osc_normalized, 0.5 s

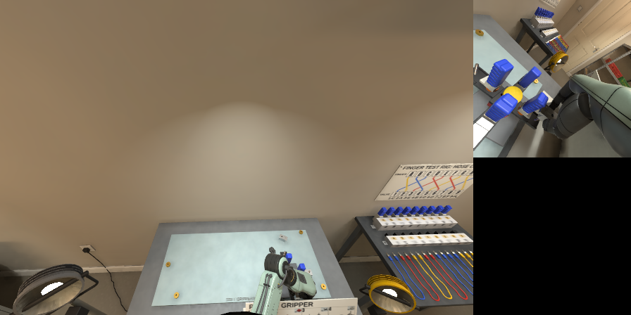R 379 -243 159, -18 -1 -98, 9 -100 -1, 10, tips 20 35 148, 22 74 150, 8 54 76, -13 52 68. Base. Camera 118 6 1070, 80 5 -60, 7 -100 0

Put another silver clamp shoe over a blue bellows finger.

[0.005, -0.002, -0.033, 0.000, -0.007, 0.007, 1.00, 0.000, 0.000, 0.000, 0.000, 0.000, 0.000, 0.000, 0.000, 0.000, 0.000, 0.000, 0.000, 0.000, 0.000, 0.000]
